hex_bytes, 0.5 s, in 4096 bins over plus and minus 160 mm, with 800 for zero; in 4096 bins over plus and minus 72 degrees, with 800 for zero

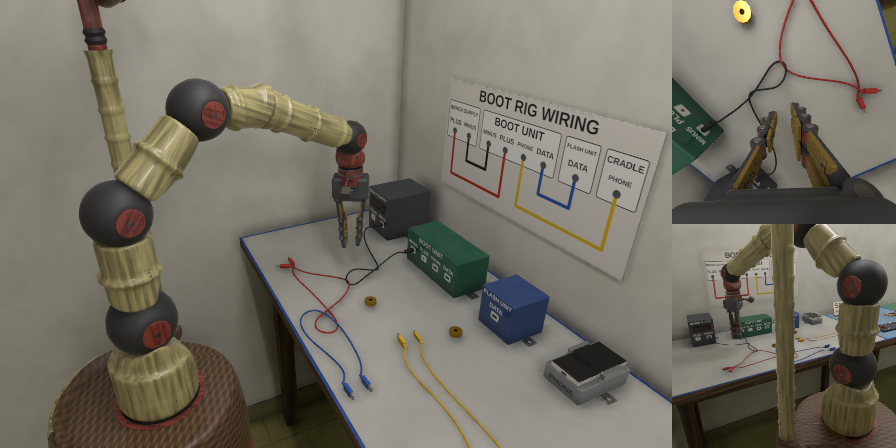R 31 613 1124, 1 100 0, -99 1 12, 22. Base. Camera 1529, -1 45 89, 100 2 0

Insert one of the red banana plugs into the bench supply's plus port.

827B6081680A7FA49BD4B800800800
